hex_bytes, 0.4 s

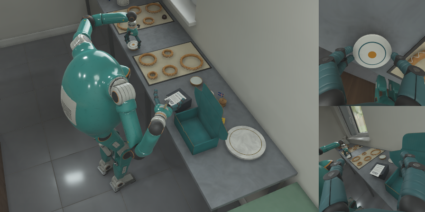R 67 1236 1152, 28 11 95, 94 19 -30, 126, tips 0 -75 146, 12 74 147, -12 74 147. L -172 1512 1941, 0 100 0, 80 0 -60, 86, tips 0 53 145, 12 -50 146, -12 -50 146. Base. Camera 1548, 1 75 66, 100 -1 0

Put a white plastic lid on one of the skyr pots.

80080080080080080000080080080080080080080080080080080080080080080042C80084A7FE8007B38018007B37FE800800800
